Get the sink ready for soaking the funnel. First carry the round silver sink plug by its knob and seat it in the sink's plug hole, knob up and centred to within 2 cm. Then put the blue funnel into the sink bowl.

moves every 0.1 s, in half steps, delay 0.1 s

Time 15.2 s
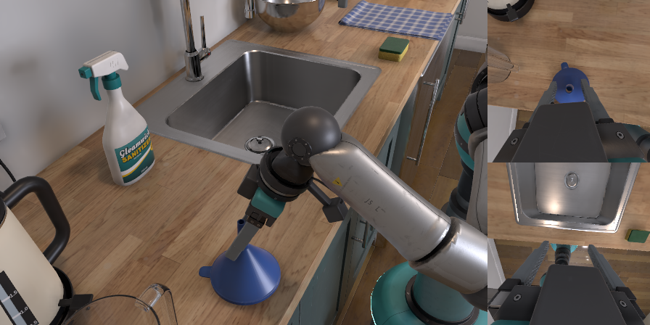C539 R552585483499600501549500587080e616541501 L494635363459590512530501595049e571615332

hold
hold
hold
hold
L500500500500500500495
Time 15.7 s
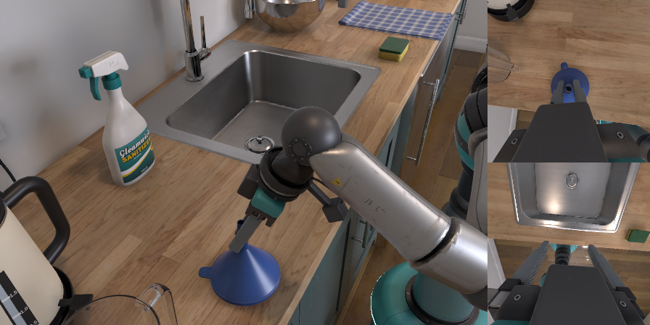C539 R552585483499600500549500587080e616541501 L493635363459590512530501595017e571615332

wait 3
L500470506
L499444518500502500500
L497442551500506500500
L496460583500508500500
L495478602500510500500
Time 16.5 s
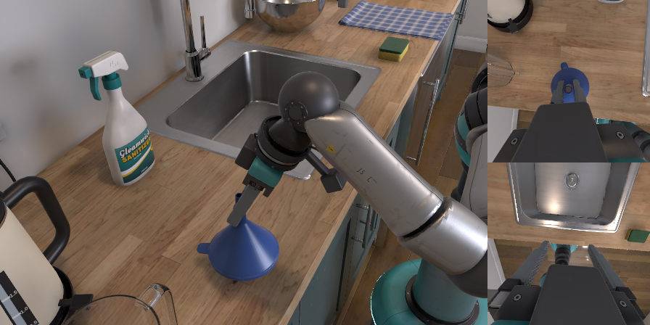C539 R552585483499600501549500587080e616541501 L493625371459590513532501595017e566609334

L495494610500512498500
L494500612502514499500
L494502612502514500500
L497500611502512500500
L497500611500512500500e459446547
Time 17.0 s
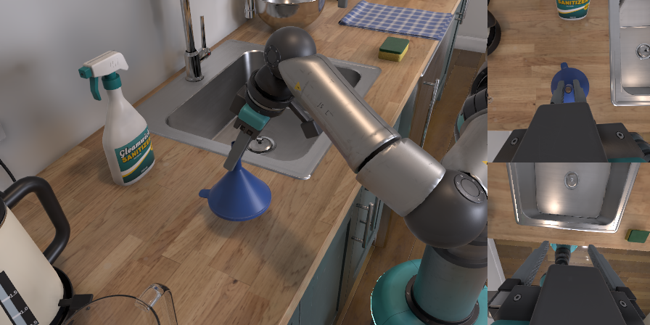C539 R552585483499600501549500587080e616541501 L491624401461590518543500590017e555596341

L497500611500512500500e459444556
L497500609502512500500e460452562
L497502609502512500500e461460566
L497500609500512500500e463462573
L499500611500512500500e465464580
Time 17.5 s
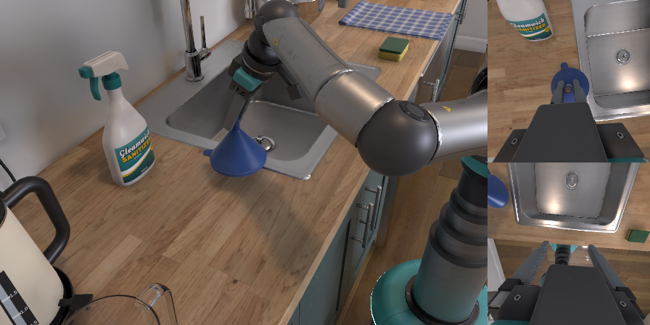C539 R552585483499600501549500587080e616541501 L490624431464590523553500585017e543583357

L501502612502512500500e469472583
L499502609501512502500e474478586
L499502609501512502500e477484591
L501508610500510500500e481490592
L500520605500510500500e483502593
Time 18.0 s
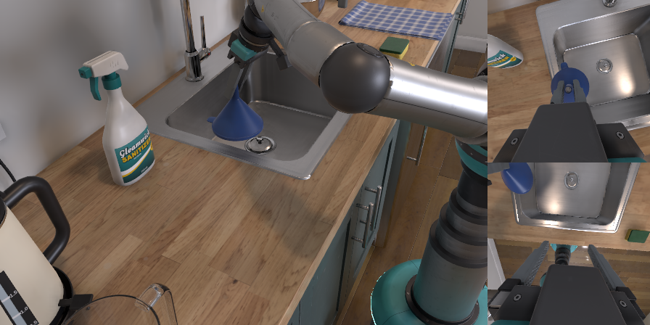C539 R552585483499600501549500587080e616541501 L489624461466590526562500579017e535575381

L499546593502510500500e486514579
L499570576502508500500
L500588549501506502500
L499602527
L498608508
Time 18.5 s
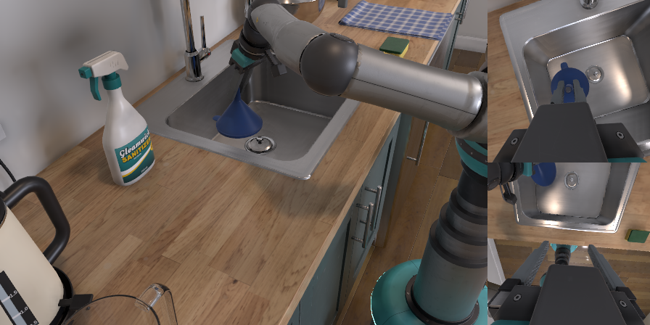C539 R552585483499600501549500587080e616541501 L489642482468590529567500574017e531580401

L500610500e489544510
L500608498e491542510
L500602500e492546515
L498586500e495542513
L500566498e497532512
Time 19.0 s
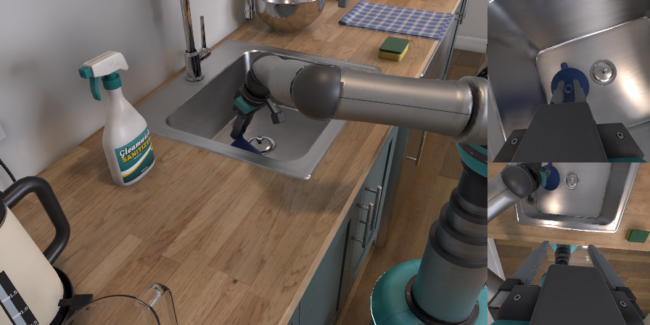C539 R552585483499600501549500587080e616541501 L489671482468590529568500574017e528593404

L500538498
L500516500
L500506500
hold
hold
L500506498499500498531
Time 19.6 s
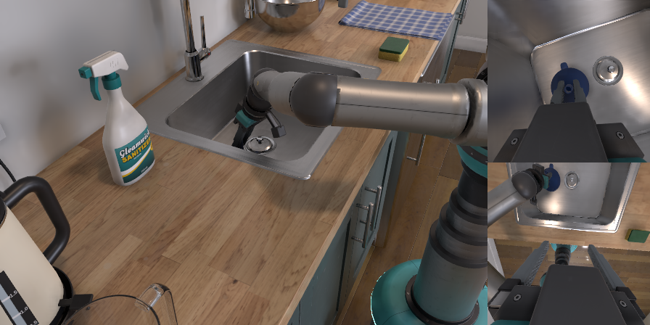C539 R552585483499600501549500587080e616541501 L489677482468590529568500574017e527598405

hold
hold
hold
hold
hold
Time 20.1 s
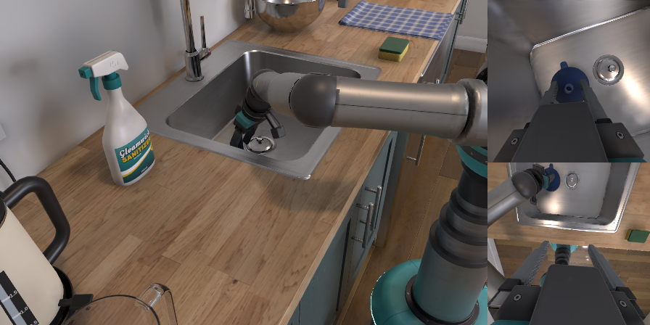C539 R552585483499600500549500587080e616541501 L489678482469590529568500574048e527598406

L500484500
L500456500
L502428499
L507408496
L515400491e508448477
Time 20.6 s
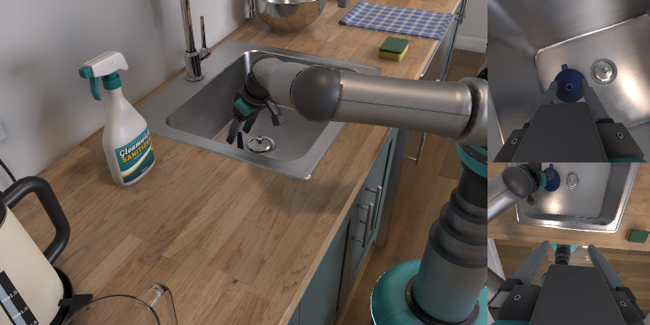C539 R552585483499600500549500587080e616541501 L489667482468590529568500574048e528594404

L522398487e512440476
L526406486
L527420484
L519444488
L508474494
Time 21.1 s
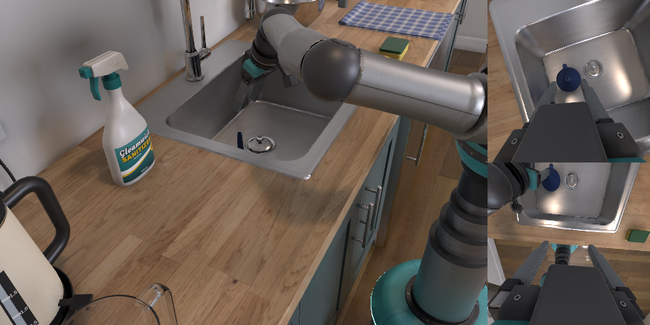C539 R552585483499600500549500587080e616541501 L495642478468590529568500574048e531581397

L502496500
hold
hold
hold
hold
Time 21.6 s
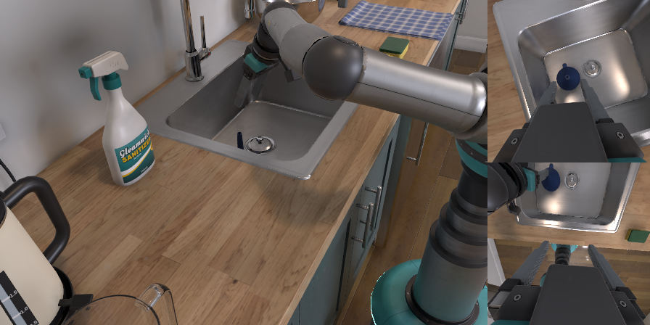C539 R552585483499600500549500587080e616541501 L496640478469590529568500574048e531579396

L500500500
hold
hold
hold
hold
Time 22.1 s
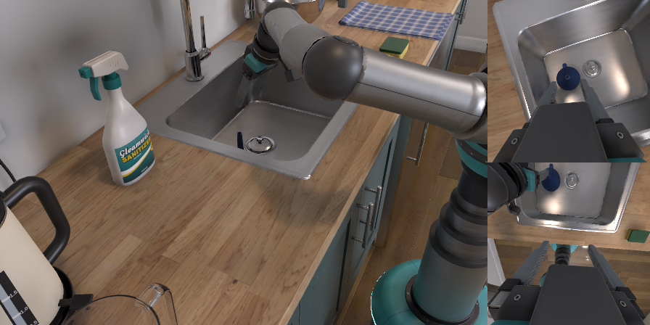C539 R552585483499600500549500587080e616541501 L496640478469590529568500574048e531579396

done
